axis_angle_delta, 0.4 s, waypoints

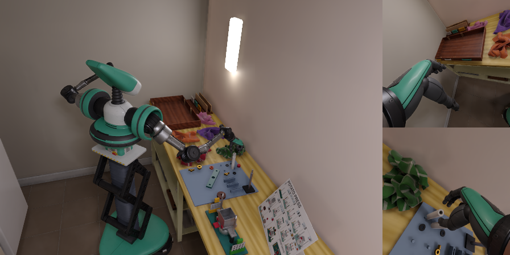R 514 -570 958, 0 0 -100, 75 -66 0, 39, tips 15 20 125, 24 74 125, 6 74 125, -10 40 66, -22 39 59. L 394 314 1250, 0 0 -100, -100 0 0, 96, tips 15 12 123, 21 -106 124, 4 -106 125, -13 -107 122, -28 -104 102. Base. Camera -960 -1010 2044, 75 41 -52, 50 -87 4

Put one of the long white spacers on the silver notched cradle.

right position: -0.1 0.1 -3.4; rotation: 0.35 0.25 -0.90 0.3; gripper: 3.8; thumb: 0.0 0.0 0.0; index: 0.0 0.0 -0.1; middle: 0.0 -0.1 0.0; ring: 0.0 0.0 -0.1; little: 0.0 0.0 0.0
left position: 0.0 0.0 0.0
base: 0.0 0.0 0.0
